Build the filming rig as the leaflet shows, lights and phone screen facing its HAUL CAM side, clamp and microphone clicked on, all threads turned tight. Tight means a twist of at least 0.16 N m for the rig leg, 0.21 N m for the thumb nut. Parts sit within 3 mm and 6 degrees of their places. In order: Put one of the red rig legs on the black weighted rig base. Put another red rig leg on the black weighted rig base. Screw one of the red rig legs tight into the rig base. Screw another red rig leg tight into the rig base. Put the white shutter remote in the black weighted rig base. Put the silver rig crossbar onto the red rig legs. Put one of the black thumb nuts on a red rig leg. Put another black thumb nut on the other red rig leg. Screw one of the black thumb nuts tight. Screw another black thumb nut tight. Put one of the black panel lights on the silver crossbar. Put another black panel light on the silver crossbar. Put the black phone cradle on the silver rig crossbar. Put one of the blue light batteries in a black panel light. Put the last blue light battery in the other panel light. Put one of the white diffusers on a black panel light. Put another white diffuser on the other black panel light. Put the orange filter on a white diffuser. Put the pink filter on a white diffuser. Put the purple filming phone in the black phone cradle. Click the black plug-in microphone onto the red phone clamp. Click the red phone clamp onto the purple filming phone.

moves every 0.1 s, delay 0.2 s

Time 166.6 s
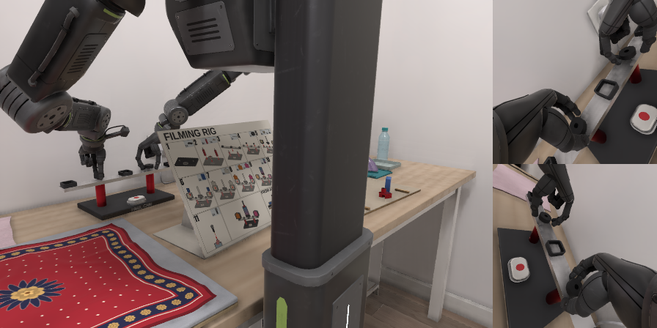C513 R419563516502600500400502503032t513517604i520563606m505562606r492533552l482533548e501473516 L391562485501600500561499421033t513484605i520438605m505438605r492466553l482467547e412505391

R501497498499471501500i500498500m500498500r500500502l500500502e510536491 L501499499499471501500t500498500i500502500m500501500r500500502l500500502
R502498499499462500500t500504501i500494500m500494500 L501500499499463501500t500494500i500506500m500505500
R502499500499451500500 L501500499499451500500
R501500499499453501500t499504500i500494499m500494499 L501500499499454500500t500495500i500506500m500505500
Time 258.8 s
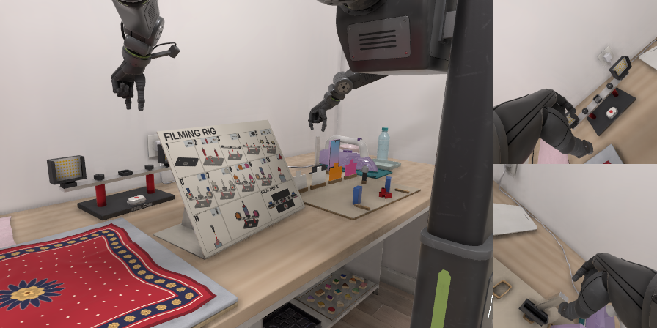C513 R572538582500600500435500576022t513515605i513562605m505536562r491534555l482532550e650464535 L433508462499600500567501426036t513494605i512427606m505464562r492466555l483467550e465454371

Rt500502500i500499500m500500501r500500501l500501500 L571499522500520499500t500504499i500497499m500500501r500500501l500500501
Rt500505499i500497499m500500501r501500500 L572500522500520499500r500500502l500500502
Rt500500501i500503501r500500501l500500501 L572500522500520500500
Rt500499500 L572501522500520500500i500497500e493500529
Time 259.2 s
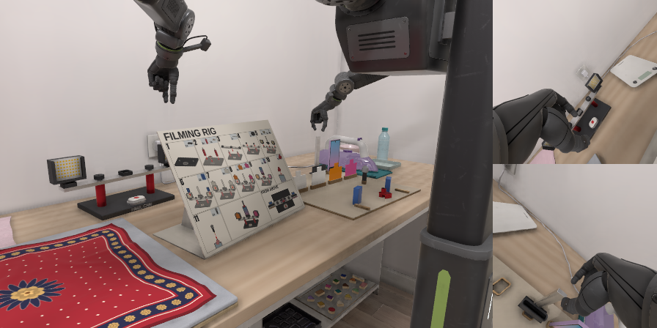C513 R572538582500600500435500576015t513519604i513557605m505536562r491534555l482533549e651464535 L455506470499600500550500413028t513489604i513432605m505464561r492466554l482467549e464454374

L571503521500520499500e493499532
L571505520500520499500
Ri499500500 L570511518500519499500
L570516516500519499500
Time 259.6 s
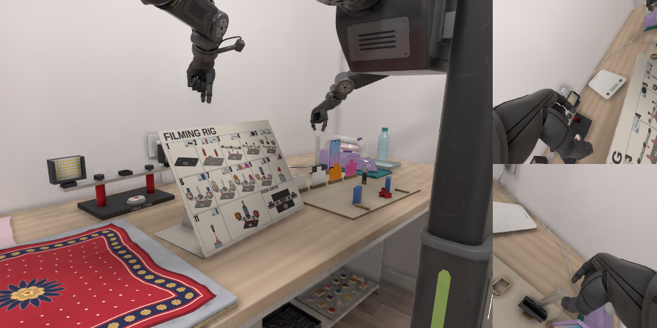C513 R572538582500600500435500576016t513519604i513559605m505536562r491534556l482533550e651464535 L478507477499600500529500404036t513495604i513427605m505464562r492466555l482467550e462454384

L568523513500518499500
L566528511500517499500
L565533509500517499500
L564535508501516499500e509527546
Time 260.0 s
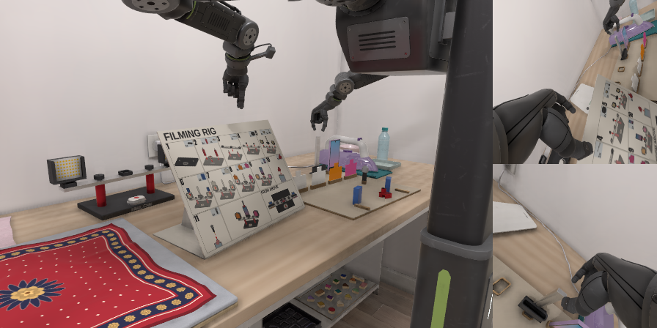C513 R573538582500600500435500576016t513519604i512559605m505536562r491534556l482533550e651464535 L500513483499600499508500400037t513495604i513427605m505464562r492466555l482467550e461459399

L563537507501516500500
L562537507501516500500
L563537506500516500500
L563537506500516499500
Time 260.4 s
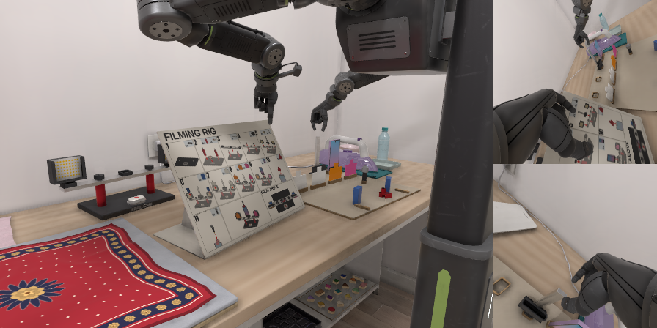C513 R573538582500600500435500576016t513519604i512559605m505536562r491534556l482533550e650463535 L521524486499600500490500401037t513495604i513427605m505464562r492466555l482467550e465469414

L562536507501516500500
L562536507501516500500e532532541
L562536508502516501500e536530541
L563535509502515503500e541529541
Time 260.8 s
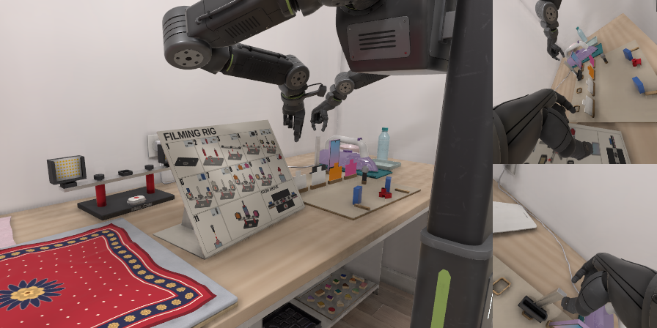C513 R573538582500600500435500576016t513519604i512559605m505536562r491534556l482533550e650463535 L542537489499600500472499404037t513495604i513427605m505464562r492466555l482467550e474480428

L563534510504515504500e546529539
L564533510504515506500e551527537
L564533511505515507500e555525535
L563531511505514508500e558528527
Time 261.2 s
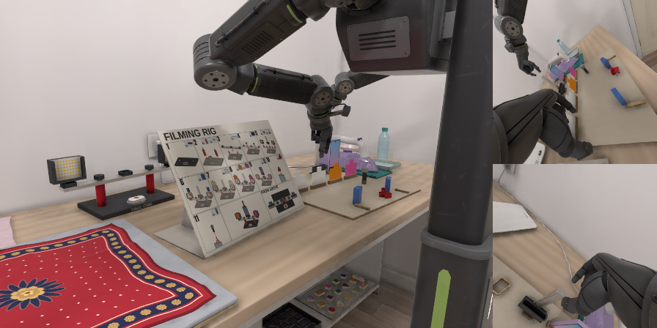C513 R573538582500600500435500576016t513519604i512559605m505536562r491534556l482533550e650463535 L563549492496600502455500411037t513495604i513427605m505464562r492466555l482467550e488490442

L554527510505512507500e554532514
L543521508504509506500e545532501
L526513504503505504500e529524496
hold
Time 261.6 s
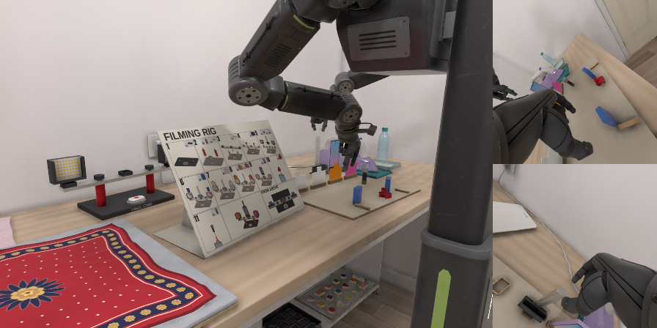C513 R573538582500600500435500576016t513519604i512559605m505536562r491534556l482533550e650463535 L583559496488599508442500419037t513495604i513427605m505464562r492466555l482467550e506499448

hold
hold
hold
L500500499
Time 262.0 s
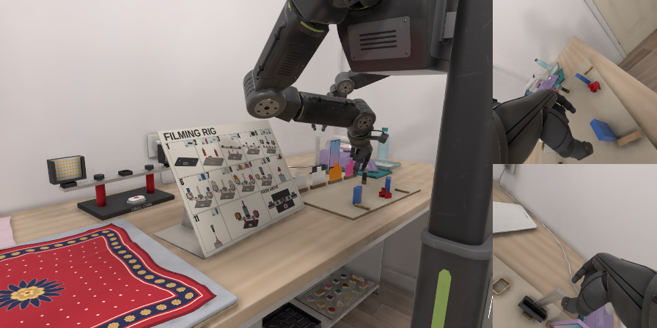C513 R573538582500600500435500576016t513519604i512559605m505536562r491534556l482533550e650464535 L587561497486599510440500420037t513495604i513427605m505464562r492466555l482467550e510503447

hold
L500500499
L499500499
R499499498
L499500498
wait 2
